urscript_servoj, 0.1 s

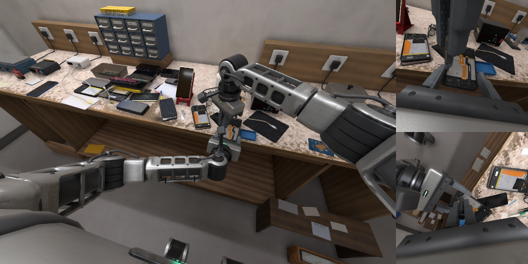R joints 76 -2 -80 56 -107 91 -78, 517 35 115, 0 0 -100, 72 69 0, 11. L joints 36 17 -77 90 -30 -64 -95, 526 6 38, 92 -9 -37, -10 -99 0, 74. Torso joints 418. Camera 116 21 508, 64 18 -75, 27 -96 0
servoj([1.3327, -0.0286, -1.3916, 0.9749, -1.8750, 1.5839, -1.3583]) # right
rq_move(228) # right
servoj([0.6208, 0.2893, -1.3394, 1.5762, -0.5179, -1.1174, -1.6633]) # left
rq_move(83) # left
set_torso([0.418])

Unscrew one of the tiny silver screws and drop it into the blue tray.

servoj([1.3392, -0.0364, -1.4067, 0.9555, -1.8563, 1.5781, -1.8899]) # right
rq_move(255) # right
servoj([0.6211, 0.2898, -1.3396, 1.5798, -0.5202, -1.1209, -1.6660]) # left
rq_move(106) # left
